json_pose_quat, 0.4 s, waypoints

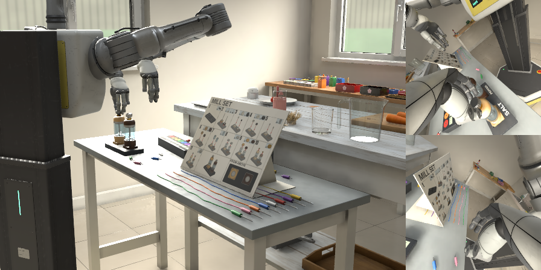R 366 -180 263, 1 0 -100, -79 -62 0, 38, tips 14 23 134, 25 78 135, 7 78 135, -11 43 71. L 528 85 170, 0 1 -100, 60 80 0, 31, tips 15 -27 134, 26 -74 135, 6 -74 135, -11 -44 71. Base. Camera -1281 -1116 529, 89 39 -22, 40 -92 0
{"right": {"position": [0.366, -0.180, 0.263], "rotation": [0.001, -0.899, 0.437, -0.003], "gripper": 0.038, "thumb": [0.014, 0.023, 0.134], "index": [0.025, 0.078, 0.135], "middle": [0.007, 0.078, 0.135], "ring": [-0.011, 0.043, 0.071]}, "left": {"position": [0.528, 0.085, 0.170], "rotation": [0.003, -0.318, -0.948, -0.003], "gripper": 0.031, "thumb": [0.015, -0.027, 0.134], "index": [0.026, -0.074, 0.135], "middle": [0.006, -0.074, 0.135], "ring": [-0.011, -0.044, 0.071]}, "base": [0.000, 0.000, 0.000]}

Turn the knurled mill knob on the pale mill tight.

{"right": {"position": [0.367, -0.181, 0.262], "rotation": [0.001, -0.899, 0.437, -0.002], "ring": [-0.011, 0.044, 0.071]}, "left": {"position": [0.529, 0.084, 0.170], "rotation": [0.000, -0.314, -0.950, -0.001], "gripper": 0.030, "thumb": [0.015, -0.028, 0.134]}, "base": [0.000, 0.000, 0.001]}
